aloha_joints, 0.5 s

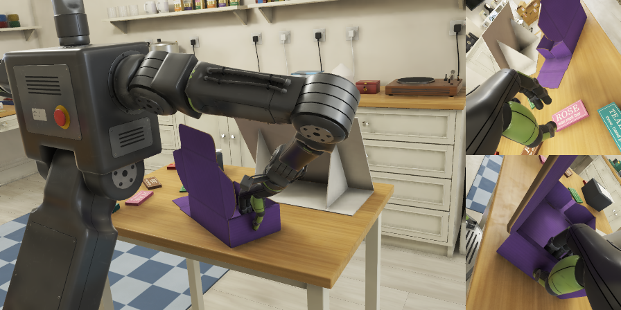R joints 43 84 -87 124 98 -25 -56, 272 -239 843, 3 8 -100, 28 96 8, 4, tips 16 39 123, 21 59 125, 4 58 124, -12 56 121, -28 56 109. L joints 51 101 -81 124 137 -38 -84, 287 300 950, 8 -19 -98, -33 92 -21, 26, tips 15 -26 124, 24 -67 125, 6 -67 125, -10 -40 66, -21 -39 60. Torso joints 473. Base. Camera -545 -832 1335, 75 59 -29, 60 -80 -8
[0.896, 1.759, -1.405, 2.160, 2.385, -0.663, -1.464, 0.27, 0.015, -0.026, 0.124, 0.024, -0.067, 0.125, 0.006, -0.067, 0.125, -0.010, -0.040, 0.066, -0.021, -0.039, 0.060, 0.759, 1.459, -1.519, 2.162, 1.712, -0.429, -0.976, 0.04, 0.016, 0.039, 0.123, 0.021, 0.059, 0.125, 0.004, 0.058, 0.124, -0.012, 0.056, 0.121, -0.028, 0.056, 0.109, 0.473, 0.000, 0.000, 0.000]

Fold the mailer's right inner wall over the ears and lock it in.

[0.896, 1.760, -1.406, 2.160, 2.386, -0.663, -1.465, 0.27, 0.015, -0.026, 0.124, 0.024, -0.066, 0.125, 0.006, -0.067, 0.125, -0.010, -0.040, 0.067, -0.021, -0.039, 0.060, 0.793, 1.398, -1.456, 2.031, 1.933, -0.621, -1.278, 0.00, 0.015, 0.059, 0.114, 0.020, 0.046, 0.120, 0.004, 0.054, 0.122, -0.012, 0.054, 0.120, -0.028, 0.056, 0.109, 0.473, 0.000, 0.000, 0.000]
